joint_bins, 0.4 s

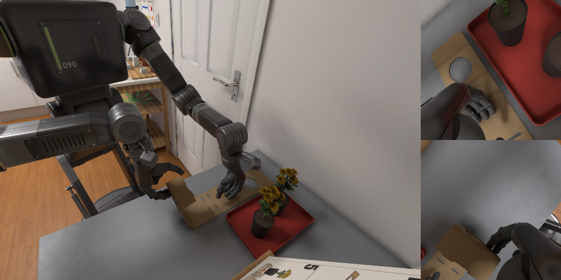R joints 68 25 -82 96 -112 77 -6, 466 5 913, 23 73 -65, -13 -64 -76, 58, tips 15 11 124, 23 84 125, 7 83 126, -10 40 66, -21 39 59. L joints 44 10 -30 61 22 -94 95, 556 147 809, -10 -53 -84, -24 -81 53, 37, tips 15 -21 124, 21 -73 125, 4 -72 126, -12 -73 122, -28 -75 109. Torso joints 355. Base. Camera 775 -229 1339, -51 64 -58, 75 66 6

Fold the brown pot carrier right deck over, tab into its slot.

128 85 124 82 123 123 126 150 128 128 128 128 128 128 127 127 127 128 128 128 128 128 128 128 128 128 128 128 128 128 117 128 128 128 128 128 128 127 128 128 128 128 128 128 128 128 128 128 128 128
